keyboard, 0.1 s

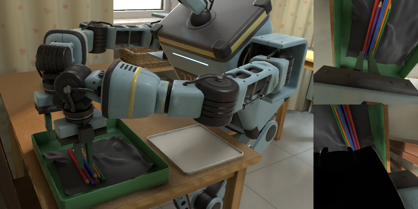R -246 427 765, 0 100 0, -86 0 -52, 44. L -156 445 655, 6 100 3, 85 -7 52, 13. Base. Camera 506, 2 40 92, 100 -5 0

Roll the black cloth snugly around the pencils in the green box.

L> a1 r1 s1 l1
